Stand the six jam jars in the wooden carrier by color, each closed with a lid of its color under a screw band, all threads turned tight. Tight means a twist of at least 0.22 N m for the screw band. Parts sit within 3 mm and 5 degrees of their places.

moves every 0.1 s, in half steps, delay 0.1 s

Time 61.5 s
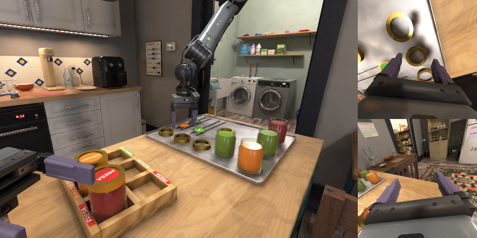C518 R464535296598510480480500402094e362468352 L508562436500600501401500485076e553435463

L561524584500538500500e504482575
L557522576498536500500e502482558
L551520567498536500500e498486549
L540518553500530500500e497492536
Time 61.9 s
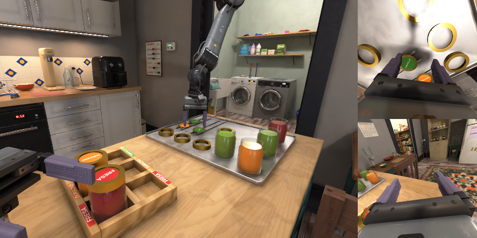C518 R464535296598510480480500402094e362468352 L521567453500600500401500513076e553431478

L528512538500520500500
L514506518500510500500
L505502505
hold
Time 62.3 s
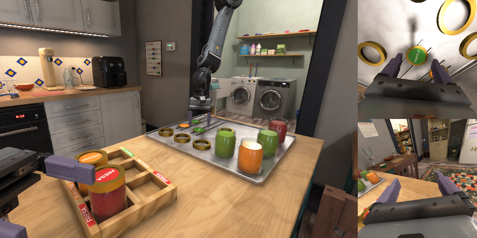C518 R464535296598510480480500402094e362468352 L525569459500600500402500522076e553431480

hold
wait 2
L500516500
L500532498
L500530498
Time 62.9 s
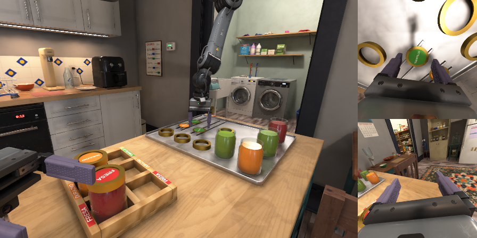C518 R464535297598510480480500402094e362468352 L525572459500600500402500522076e552433478

L500520500500500500479
L501510502
hold
hold
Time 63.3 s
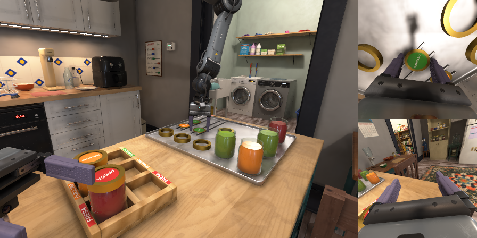C518 R464535296598510480480500402094e362468352 L525575459500600500402500522063e551436477

hold
hold
L500496498
L501482496500500500490
L503464488500498500500
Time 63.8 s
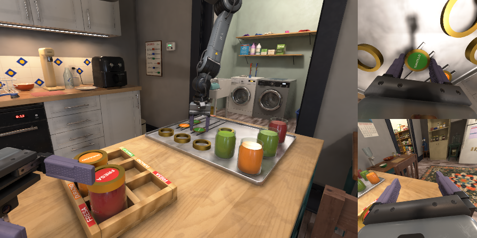C518 R463535296598510480480500402094e362468352 L525573458500600500402500522063e552434478

L511452466500484500500
L517450442500468500500
L519452426500454500500
L520454420500444500500
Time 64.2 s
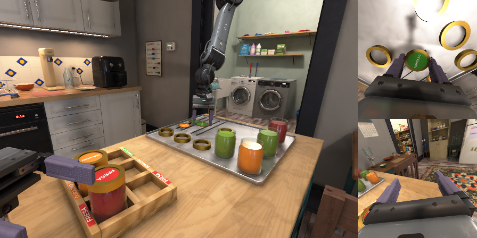C518 R464535296598510480480500402094e362468352 L528562447500600500400500500063e554428479

L522456419500440500500
L521458417500438500500
L521462417500438500500e507496463
L521464417500438500500
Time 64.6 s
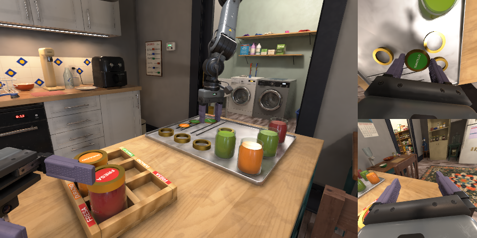C518 R464535297598510480480500402094e362468352 L533553429500600500411500454063e555426474

L522466415500438500500
L521468417502438500500
L522472419500438500500
L520480429500440500500
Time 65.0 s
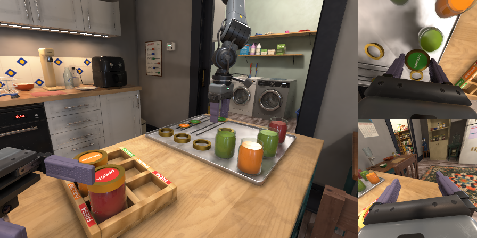C518 R464535296598510480480500402094e361468352 L538546410500600500443500418063e556428464

L514494446500452500500
L510502461500466500500
L505504481500482500500
hold
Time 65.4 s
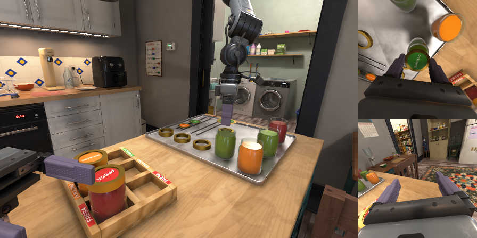C518 R464535296598510480480500402094e361468352 L540545401500600500467500406063e555430458

hold
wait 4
L500500502
hold
hold
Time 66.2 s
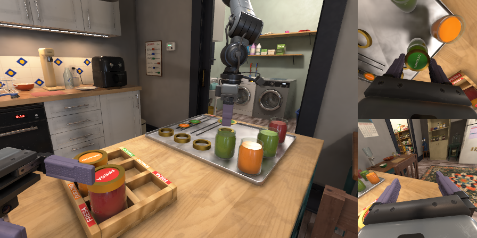C518 R464535296598510480480500402094e361468352 L540545401500600500467500406063e555430458

hold
L500512500
L500524500
L498532500
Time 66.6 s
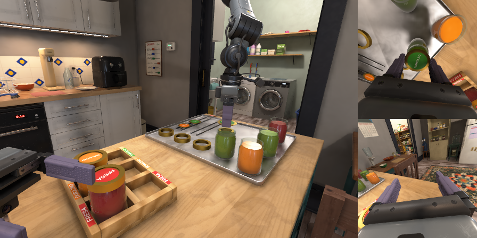C518 R464535296598510480480500402094e361468352 L540548401500600500467500406063e554432458

L500532500
L500522500
L500510500500500500513
hold
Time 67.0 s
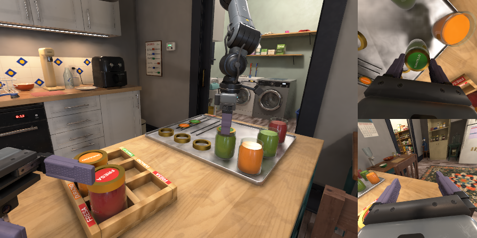C518 R464535296598510480480500402094e361468352 L540553401500600500467500406063e553434456

hold
hold
L500498500
L495480503
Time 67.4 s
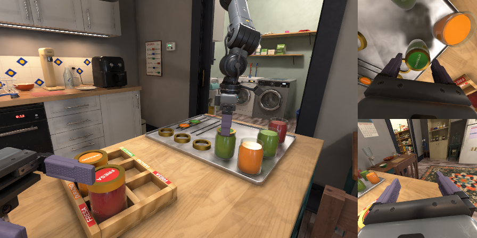C518 R464535296598510480480500402094e361468352 L540553401500600500467500406076e553434456

L489466512500496500510
L467474533500480500500
L446490552500460500500e504492540
L432506565500442500500e498504541
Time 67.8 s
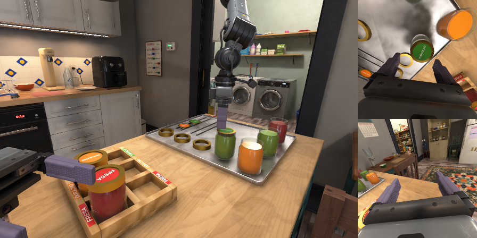C518 R464535296598510480480500402094e362468352 L533548408500600500482500402086e554432463

L432518565500430500500e494512540
L432528565500426500500
L433534561500424500500
L435540562500424500500
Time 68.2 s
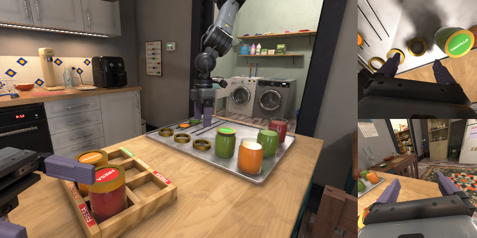C518 R464535296598510480480500402094e362468352 L517553422500600500538500407086e552436471

L440544559500424500500
L446548552500424500500
L454550542500428500500
L470544528498442500500
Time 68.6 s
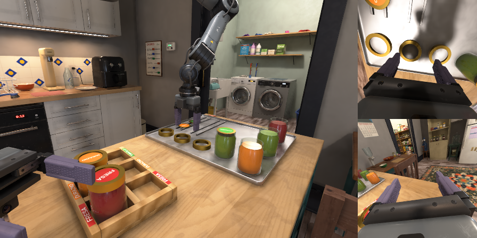C518 R464535297598510480480500402094e362468352 L505564434500600500582500443086e546444476

L486536515500458500500e487520503
L495520505500478500500
hold
hold
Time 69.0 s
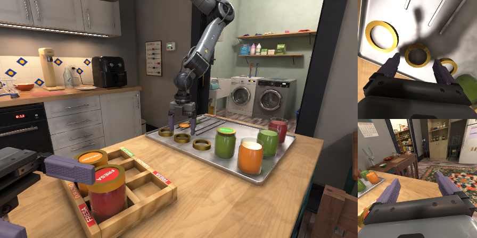C518 R464535296598510480480500402094e362468352 L503569436500600500592500461086e544447477

hold
L502520500
L502538500
L498536501500500502500
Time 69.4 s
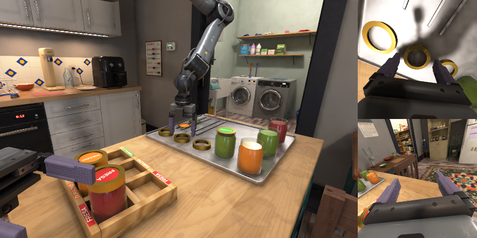C518 R464535296598510480480500402094e362468352 L503573436500600500592500461086e543449476

L500524500500500502474
L502512500500500500500
hold
L500500500
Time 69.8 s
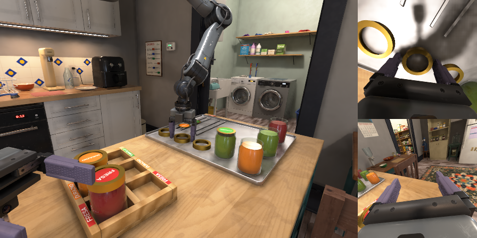C518 R464535296598510480480500402094e362468352 L503576436500600500592500461073e542451475

hold
hold
L500496500
L500478498
L505456495500496500500
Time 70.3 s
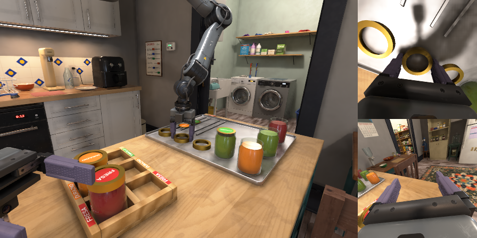C518 R463535296598510480480500402094e362468352 L503575436500600500592500461072e542450476

L521440481500480500500
L538430462500464500500
L552432449500446500500e522466495
L560440443500434500500
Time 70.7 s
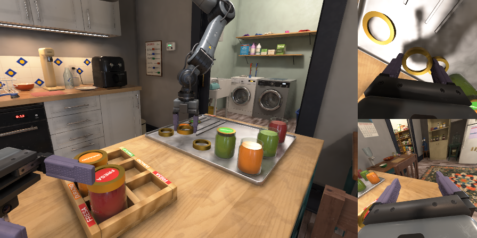C518 R464535297598510480480500402094e362468352 L509561430500600500598500480072e547442478

L565446438500430500500
L566450436502428500500
L569456433502428500500
L569462433500428500500
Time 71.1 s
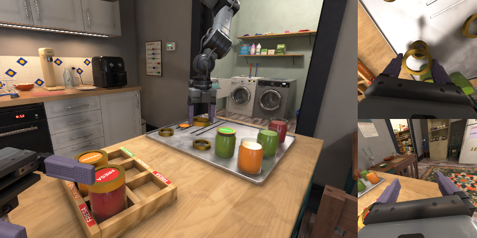C518 R464535297598510480480500402094e362468352 L524549416500600500594500534072e550439474

L566474436500428500500
L560490443500432500500
L544508457500444500500
L524520477500460500500e496512476
